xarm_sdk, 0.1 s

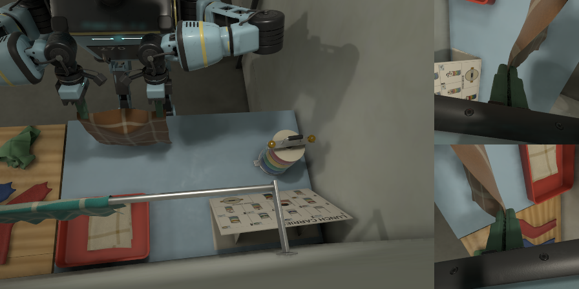R 400 -118 310, 41 -1 -91, 91 -4 41, 2. L 410 110 310, 41 -1 -91, -91 3 -41, 2. Base. Camera 831 164 1106, -35 14 -93, 12 99 10
right.set_servo_cartesian([400.1, -118.3, 309.9, 155.8, -0.2, 87.8])
right.set_gripper_position(14)
left.set_servo_cartesian([410.2, 109.8, 310.2, -155.8, 0.3, -91.6])
left.set_gripper_position(14)
base.move(0.0, 0.0, 0.0)

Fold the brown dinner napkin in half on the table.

right.set_servo_cartesian([399.0, -120.7, 310.3, 155.9, -0.3, 87.9])
right.set_gripper_position(3)
left.set_servo_cartesian([409.0, 107.2, 309.7, -155.8, 0.1, -91.6])
left.set_gripper_position(3)
base.move(0.1, 0.1, 0.0)
